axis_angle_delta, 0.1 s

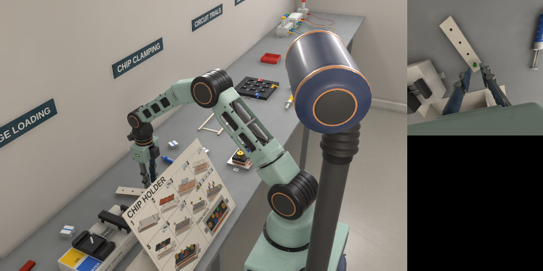R 594 -82 76, -1 0 -100, 1 -100 0, 28. Base. Camera -165 788 1011, 43 -72 -55, -87 -49 -4

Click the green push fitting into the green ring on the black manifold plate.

position: 0.1 0.0 -1.7
base: 0.0 0.0 0.0
